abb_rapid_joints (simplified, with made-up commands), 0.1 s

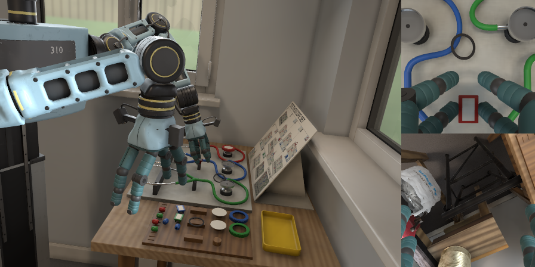R joints 82 17 -67 75 -104 107 144, 535 -69 244, 0 0 -100, 0 100 0, 112, tips 19 -66 131, 19 66 131, -19 66 131, -19 -66 131. L joints 32 114 -70 133 -124 40 -19, 324 453 82, 31 15 -94, 44 -90 1, 18, tips 19 17 131, 19 -17 131, -19 -17 131, -19 18 131. Torso joints 754. Base. Camera 868 -474 522, -49 81 -31, 83 54 9
T_ROB_R: MoveAbsJ [81.6,16.8,-67.1,74.5,-103.8,107.3,144.0], v10, fine, tool0;
T_ROB_R: g_MoveTo 111.7;
T_ROB_R: Set_thumb [18.6,-65.8,131.2];
T_ROB_R: Set_index [18.6,65.7,131.2];
T_ROB_R: Set_middle [-18.6,65.7,131.2];
T_ROB_R: Set_ring [-18.6,-65.7,131.2];
T_ROB_L: MoveAbsJ [31.5,113.5,-69.9,132.6,-124.2,40.3,-19.3], v10, fine, tool0;
T_ROB_L: g_MoveTo 17.8;
T_ROB_L: Set_thumb [18.8,17.1,131.1];
T_ROB_L: Set_index [18.6,-17.0,131.1];
T_ROB_L: Set_middle [-18.6,-16.8,131.3];
T_ROB_L: Set_ring [-18.6,17.7,131.1];
Set_torso [754.2];
Set_base [0.0,0.0,0.0];

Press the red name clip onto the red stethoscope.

T_ROB_L: MoveAbsJ [27.8,121.4,-74.1,125.5,-113.3,26.2,-33.9], v400, fine, tool0;
T_ROB_L: g_MoveTo 18.2;
T_ROB_L: Set_thumb [18.8,17.2,131.1];
T_ROB_L: Set_index [18.6,-16.9,131.2];
T_ROB_L: Set_middle [-18.6,-11.5,130.3];
T_ROB_L: Set_ring [-18.6,13.1,129.7];
Set_base [0.0,-0.1,0.0];
